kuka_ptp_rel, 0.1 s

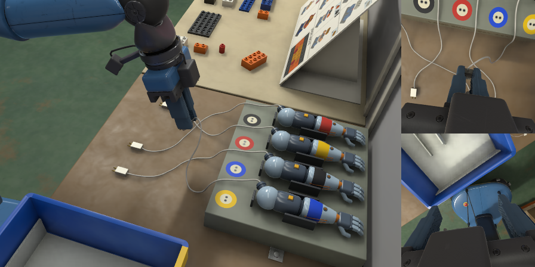R joints -36 21 95 0 -115 36, 458 59 175, 0 0 -100, 0 -100 0, 94. L joints 30 6 98 2 -86 -7, 485 439 96, 29 12 -95, 39 -92 0, 13. Torso joints 708. Camera 822 59 576, -44 55 -71, 75 66 5

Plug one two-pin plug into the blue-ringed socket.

R: PTP_REL {A1 -0.01, A2 0.06, A3 -0.13, A4 -0.01, A5 0.04, A6 0.01}
L: PTP_REL {A1 -0.92, A2 -1.28, A3 -0.10, A4 0.14, A5 7.34, A6 0.86}
L: GRIP(0.0)
